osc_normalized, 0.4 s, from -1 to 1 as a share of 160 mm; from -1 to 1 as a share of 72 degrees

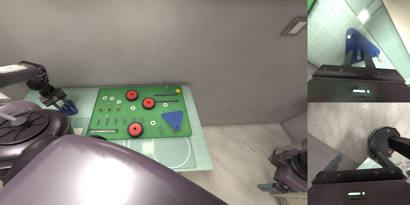R 365 -289 972, 0 0 -100, -97 25 0, 110. L 204 738 841, 0 0 -100, -97 24 0, 34. Base. Head 30 54. Camera 117 39 1472, 51 29 -81, 50 -87 0

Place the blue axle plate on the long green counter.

[-0.002, -0.001, 0.000, 0.000, 0.000, 0.000, -1.00, -0.001, 0.003, -0.006, 0.000, 0.000, 0.000, 1.00, 0.000, 0.000, 0.000, 0.000, 0.000]
